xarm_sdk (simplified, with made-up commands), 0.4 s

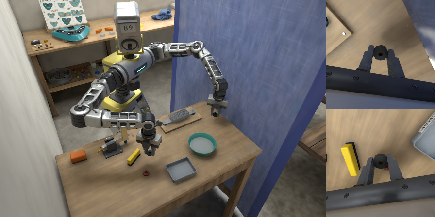R 413 -339 906, 1 -1 -100, 97 22 1, 28. L 560 130 891, 0 0 -100, 97 25 0, 29. Base. Camera 870 -921 1801, -42 64 -64, 83 55 1
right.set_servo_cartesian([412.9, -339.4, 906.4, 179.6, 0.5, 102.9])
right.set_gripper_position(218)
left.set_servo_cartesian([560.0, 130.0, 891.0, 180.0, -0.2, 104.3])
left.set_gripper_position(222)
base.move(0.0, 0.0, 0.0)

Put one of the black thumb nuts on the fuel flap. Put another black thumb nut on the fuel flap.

right.set_servo_cartesian([383.3, -244.6, 920.8, 179.8, -0.2, 136.9])
right.set_gripper_position(0)
left.set_servo_cartesian([518.0, 125.9, 911.0, 179.9, -0.1, 147.7])
left.set_gripper_position(0)
